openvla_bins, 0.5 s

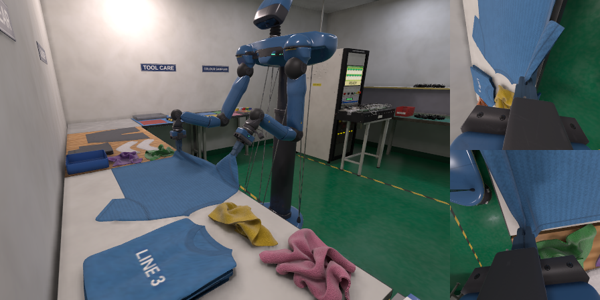R -305 -8 1518, 1 96 29, -83 17 -53, 5. L 46 17 1129, -51 85 -9, 66 46 59, 4. Base. Camera 1278, -1 -96 -29

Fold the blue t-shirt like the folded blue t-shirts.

119 126 121 128 128 128 18 93 115 100 142 135 106 16 128 128 128
